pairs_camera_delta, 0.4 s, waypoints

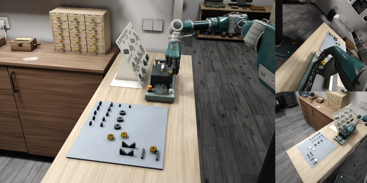R 195 -112 1349, -3 88 48, -13 47 -87, 33, tips 16 24 124, 24 70 125, 7 74 126, -10 40 66, -21 39 59. Base. Camera 695, 2 -87 -49

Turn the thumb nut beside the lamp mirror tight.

position x=-45 y=+7 z=-12 rotation rx=+0.4 ry=+0.2 rz=+0.3 grip=-2 thumb thumb_x=-1 thumb_y=-1 thumb_z=+0 index index_x=-1 index_y=+0 index_z=+0 middle middle_x=-1 middle_y=-6 middle_z=-1 ring ring_x=+0 ring_y=+0 ring_z=-1 little little_x=+0 little_y=+0 little_z=+0 | base forward=+0 left=+0 turn_left=+0.0
